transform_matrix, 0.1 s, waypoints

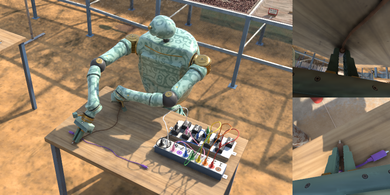R 768 -189 17, 62 -16 -77, -25 -97 0, 12. L 347 -180 18, -51 -39 -77, 61 -79 0, 12. Base. Camera 1754 771 1341, -70 -38 -61, -50 86 4
right matrix: 0.742 -0.253 0.621 0.768 -0.194 -0.967 -0.163 -0.189 0.642 0.000 -0.767 0.017; gripper: 0.012
left matrix: 0.611 0.608 -0.508 0.347 0.470 -0.794 -0.385 -0.180 -0.637 -0.003 -0.771 0.018; gripper: 0.012
base: 0.000 0.000 0.000

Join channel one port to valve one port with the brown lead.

right matrix: 0.773 -0.329 0.541 0.747 -0.307 -0.942 -0.135 -0.213 0.555 -0.062 -0.830 0.067; gripper: 0.000
left matrix: 0.733 0.511 -0.449 0.356 0.377 -0.854 -0.358 -0.175 -0.566 0.093 -0.819 0.068; gripper: 0.000
base: 0.000 0.000 -0.001
